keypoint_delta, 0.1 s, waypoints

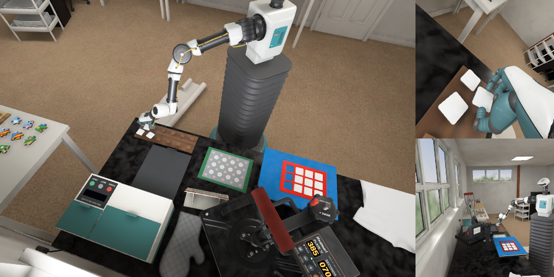R -326 1087 814, -3 100 7, -97 -5 25, 22, tips 17 21 107, 17 71 108, 6 44 64, -10 41 58, -22 41 52. Base. Camera 1124, 4 83 56, 100 -4 0

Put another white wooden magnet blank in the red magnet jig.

R542488453477498521505497508t500504499i501495498m500500500r500500500l501499501 B500500500
